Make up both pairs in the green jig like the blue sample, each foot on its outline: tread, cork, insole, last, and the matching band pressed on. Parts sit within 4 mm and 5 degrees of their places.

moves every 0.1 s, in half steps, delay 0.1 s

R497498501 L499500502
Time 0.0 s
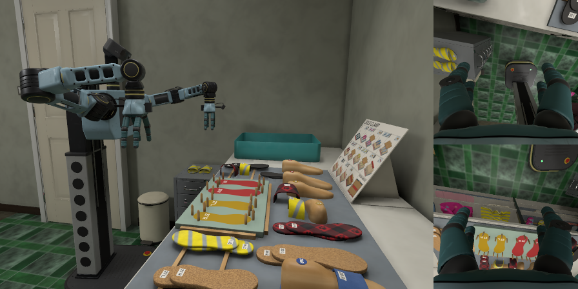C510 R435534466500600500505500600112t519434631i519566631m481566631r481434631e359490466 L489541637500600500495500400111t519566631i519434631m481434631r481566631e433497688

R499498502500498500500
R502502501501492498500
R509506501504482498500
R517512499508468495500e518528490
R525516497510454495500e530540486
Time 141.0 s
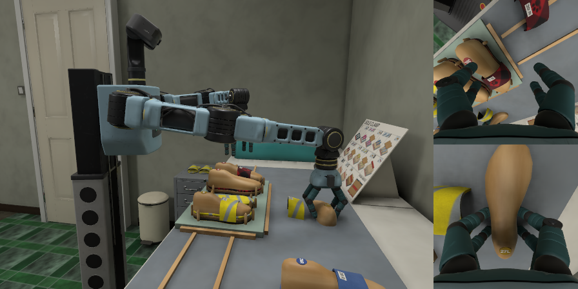C510 R579583440502600500600498494038t519470630i519524631m481526631r481469631e502517430 L522554525501600499574500568090t519553631i519447631m481447631r481553631e487502594

R443406512501532498500 L479510548500548500500
R404402518502556501500 L481510549502548501500
R372412524502576501500 L481510549502548501500
R347434530502594501500 L481512549502548501500
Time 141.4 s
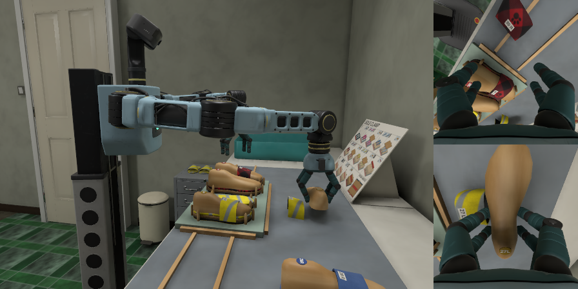C510 R572570441503600500598497479037t518470630i519524630m481525631r481469631e498511414 L520556533501600498590500545090t519553631i519447631m481447631r481553631e482504601

R333454533502602501500 L481512549502548501500
R328472535502606504500 L481512549502548501500
R325482535502608504500 L481512549503548499500
R325490535502610504500 L483512551501548498500
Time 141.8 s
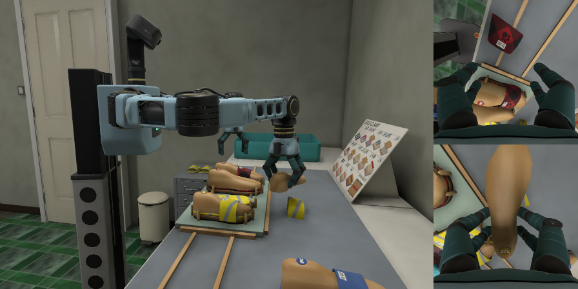C510 R547561446504600498572496431037t518470630i519524630m481525631r481469631e487509396 L517558541500600499598500518090t519553631i519447631m481447631r481553631e477505607

R327492536502608504500e453496454 L483512551501548498500
R336494533502602504500e460496466 L482516548500546500500
R352498530502592504500e467494473 L482520545502544501500
R382510523502574504500 L486528534502534501500
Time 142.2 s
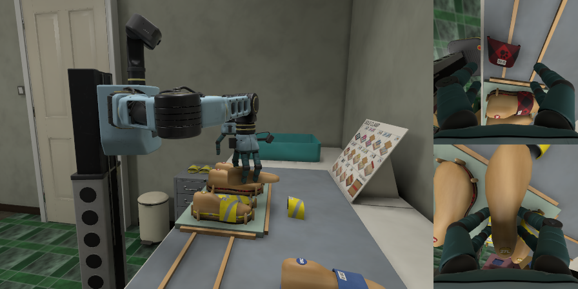C510 R519560452503600498519497402037t518470630i519524630m481525631r481469631e479508388 L514560549500600499600500491090t519553631i519447631m481447631r481553631e470507613

R414520517502554504500 L492532521
R449526511501532506500 L496530510500510500500
R475526506501516503500 L498524503
R490518501 L499514502
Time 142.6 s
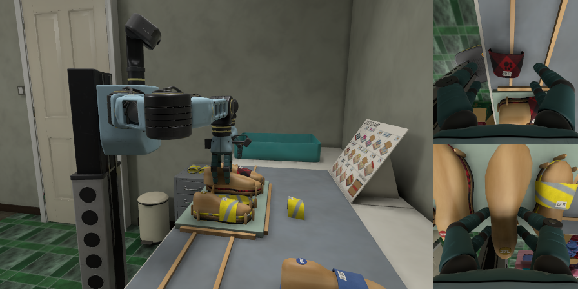C510 R503563455501600498484498401037t518470630i519524630m481525631r481469631e475509385 L512565554499600500597500475090t519553631i519447631m481447631r481553631e467508615

R496510500
L497502501
R497500501
hold
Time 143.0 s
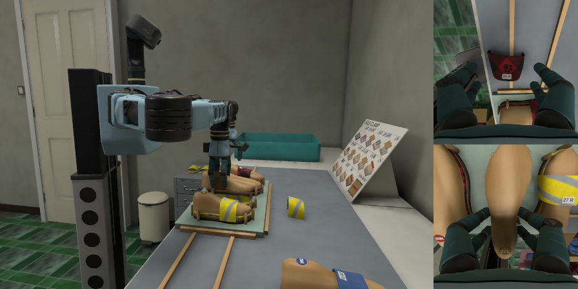C510 R502565456500600498482498402037t518470630i519524630m481525631r481469631e475510385 L513567554500600500597500475090t519553631i519447631m481447631r481553631e467509615

hold
hold
hold
R499500497
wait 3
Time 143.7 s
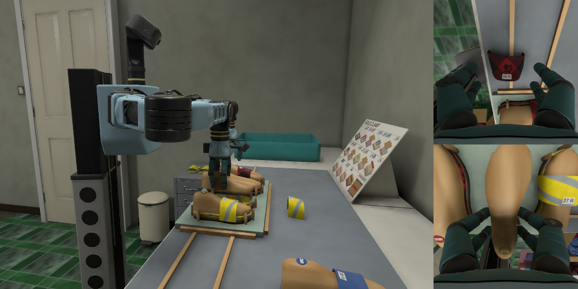C510 R502565455500600498482498402037t518470630i519524630m481525631r481469631e475510385 L513567554500600500597500475090t519553631i519447631m481447631r481553631e467509615

hold
R498510499499498502500 L497522498501498498500
R501522498 L498546496501496498500
R502532497500496504500 L498566496
R502534497 L498568499e506518494
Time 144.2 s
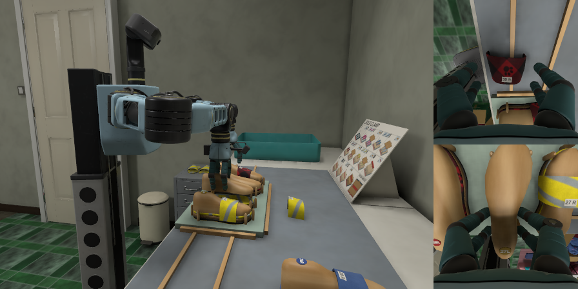C510 R503568455499600498482498402037t518470630i519524630m481525631r481469631e475510385 L513571554500600500597500476090t519553631i519447631m481447631r481553631e467510615

R499530497 L498554499
R497524498 L497536501t500492500i500506500m500507500r500494500
R497514498 L497520501t500486500i500512500m500513500r500488500
R498508499t500515497i500478492m500476492r500525493 Lt500486500i500512500r500488500
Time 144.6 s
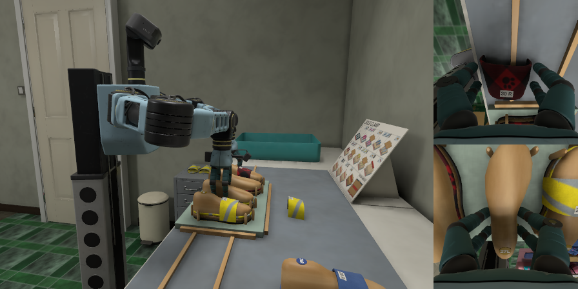C510 R503573455498600498484498401037t518470630i519524630m481525631r481469631e475512385 L513580554500600500597500476084t519549631i519449631m481449631r481551631e468513614

Rt500505499i500492498m500492498r500509498 Lt500497501i500501500m500512500r500488500
R497496501t500499500i500501500m500501500r500499500 Lt500500501m500511500r500488500
R497480501t500497500i500503500m500503500r500497500 Lt500490501i500514501m500512500
R499458502t500497500i500503500m500503500r500497500 L497498501t500480498i500529498m500524497r500478497
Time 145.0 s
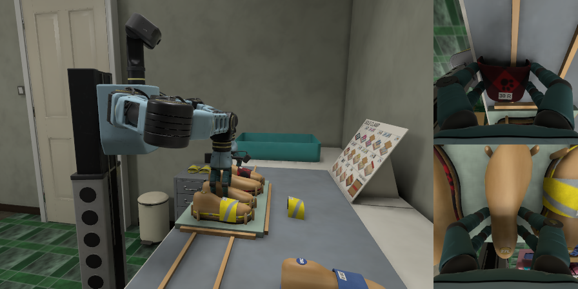C510 R503573455498600498484498401041t518469631i519526631m481527631r481467631e475512385 L513581553501600500597500476079t519546631i519451631m481458631r481542631e468513614

R501426498 L497482501t500473496i500540494m500535493r500466493
R508400495500502500500t500499500i500505500m500505500r500499500 L499460497500502500500
R530390478500506500500i500505500r500501500 L500426486500508500500m500535492
R559398459500514500500t500495500i500510500m500508500r500496500 L500400469499520502500
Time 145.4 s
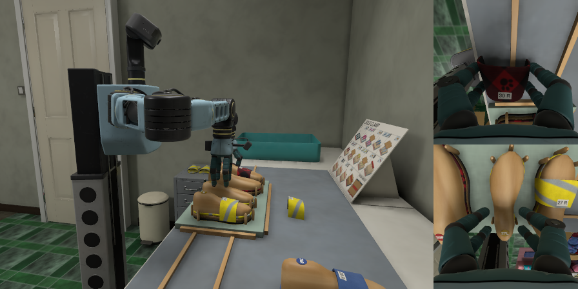C510 R504561454498600498483498401046t518467631i519529631m481531631r481466631e475509385 L513577553500600500597500476075t519543631i519452631m481458631r481540631e468512615

R587426439501520498500t500485500i500518500m500517500r500486500 L501390434499542502500
R609456426501524498500 L504394399496562502500
R620484417501526498500t500490500 L506416369495582504500e586466414
R624500414501528498500e511496509 L507438352495594504500e593470391
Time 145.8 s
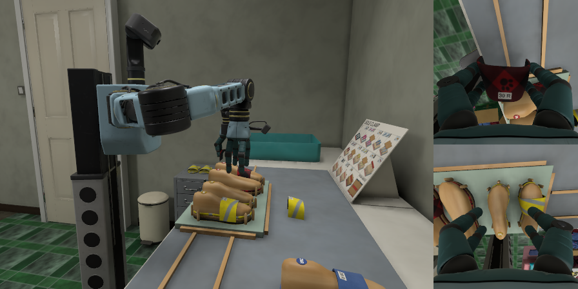C510 R518549445498600499472499404075t518454631i519545631m481545631r481455631e474506384 L513560542500600499588500453075t519543631i519452631m481458631r481540631e473507610

R612506421500526496500 L507460340496600507500
R597506431500522496500 L506474334496604507500
R572506448499518494500 L505484332496606507500
R551504463498512496500 L504488333496606507500
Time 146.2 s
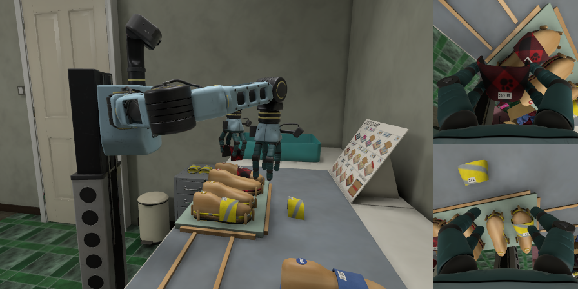C510 R536550432498600501459500409080t518452631i519548631m481548631r481452631e476505386 L515553516494600499548502413075t519543631i519452631m481458631r481540631e489503591

R529504480 L504494342497600505500
L504498357497590505500
L502510386498572503500
L503522419496552502500
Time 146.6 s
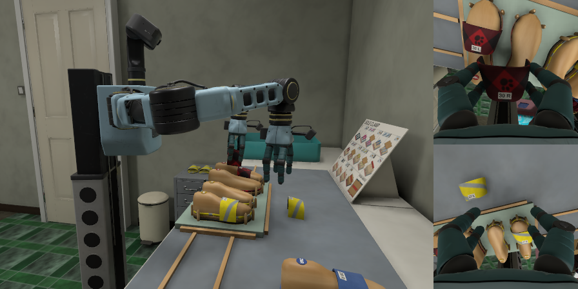C510 R542551428499600500456500410080t518452631i519548631m481548631r481452631e478505387 L516552490490599503494502400075t519543631i519452631m481458631r481540631e496503564

L501528456497530501500
L500528481
L500520496
hold
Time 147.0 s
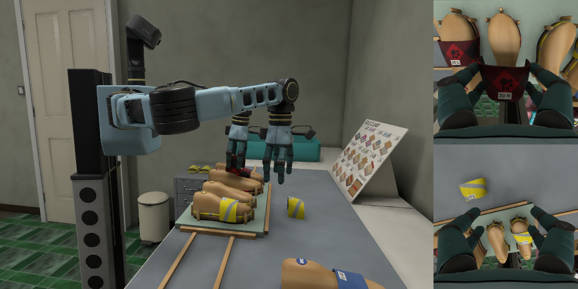C510 R542551428500600500456500410080t518452631i519548631m481548631r481452631e478505387 L516556482490599504477501403075t519543631i519452631m481458631r481540631e496505552

L499506502
R497498501
hold
hold
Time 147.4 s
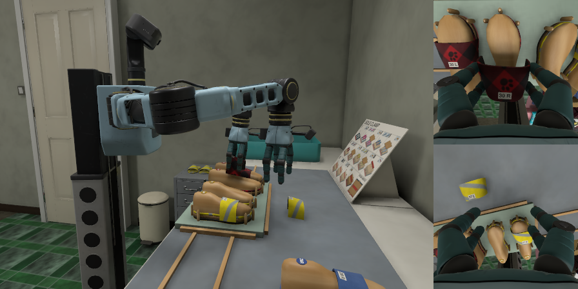C510 R542551428500600500456500410080t518452631i519548631m481548631r481452631e478505387 L517557482490599503477501403075t519543631i519452631m481458631r481540631e496505552

hold
hold
L498498503
R498498503
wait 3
R502500508 L494520501498502499500
R509504515500498500500 L490542501
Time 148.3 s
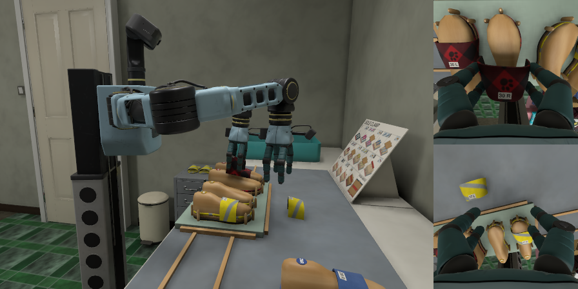C510 R542551429500600500456500410080t518452631i519548631m481548631r481452631e478505387 L517557482490599503477501403075t519543631i519452631m481458631r481540631e496505553

R518510520500496500500 L489560503
R521512523500494500500 L489562503498502499500
R522514525500492500500 L492556502
R522514525501492498500 L494542501
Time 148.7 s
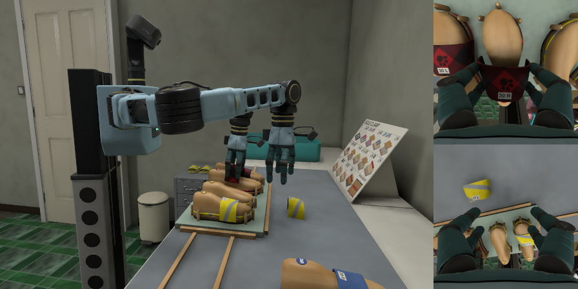C510 R544552431499600500457500410080t518452631i519548631m481548631r481452631e481506390 L515566482490599503476500403075t519543631i519452631m481458631r481540631e496509553

R524514526501492498500 L502528501499500494500
R524514526501492498500 L510518499498498492500
R524512526 L517512499496494488500
R524512526498494499500 L523508498497490486500
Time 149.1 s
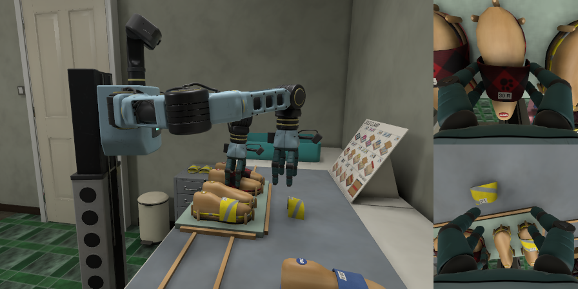C510 R549555435500600500461500408080t518452631i519548631m481548631r481452631e485507393 L516572482492600502476501403075t519543631i519452631m481458631r481540631e496512553

R524514526498492499500 L524506499497488486500
R524514526500492500500 L523502498497488489500
R524516526501492498500 L515502498497490493500
R522516525501494498500 L506504499
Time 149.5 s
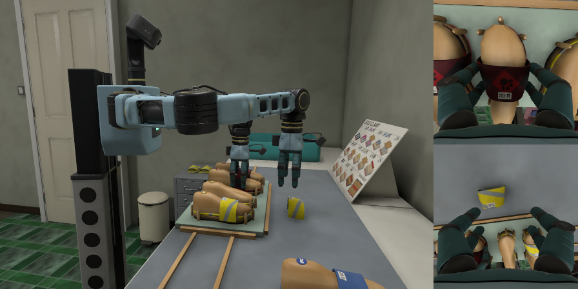C510 R553558439499600500465500406080t518452631i519548631m481548631r481452631e489507398 L520573481499600500481500402075t519543631i519452631m481458631r481540631e496512554

R522516525499494497500 L500510500
R520518524498494499500 L497518501
R520520524500494500500 L499522502
R518524520501494498500 L499526502
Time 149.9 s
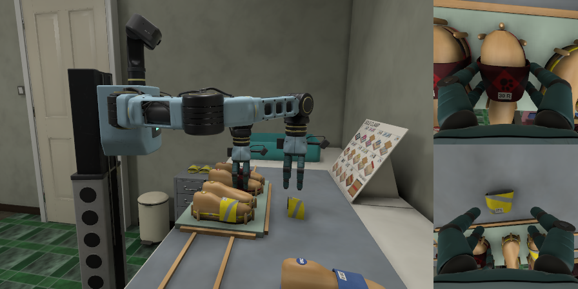C510 R557561443500600500469500405080t518452631i519548631m481548631r481452631e492508402 L521574481501600500484500401075t519543631i519452631m481458631r481540631e496512553

R515528514 L499526502
R509532508
R506526506500498500500
R503518502
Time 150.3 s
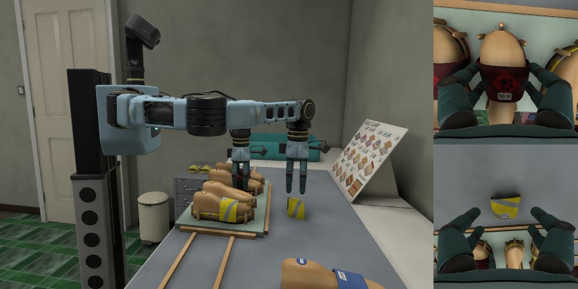C510 R559565446500600500471500404080t518452631i519548631m481548631r481452631e494510406 L521574481501600500484500401075t519543631i519452631m481458631r481540631e496512553

R502510501 L499512502
R502506501 L498500503
L499490502
R499500502 L498484503
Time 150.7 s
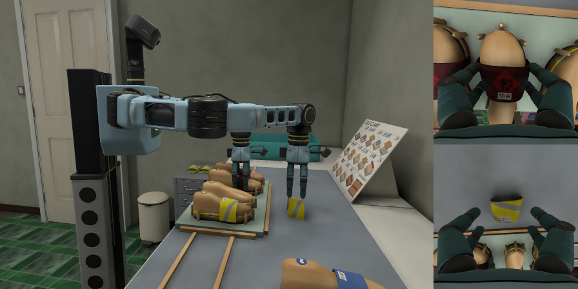C510 R560568446500600500472500404080t518452631i519548631m481548631r481452631e494511406 L521574481501600500484500401075t519543631i519452631m481458631r481540631e496512553

L498482503
hold
hold
L497494501
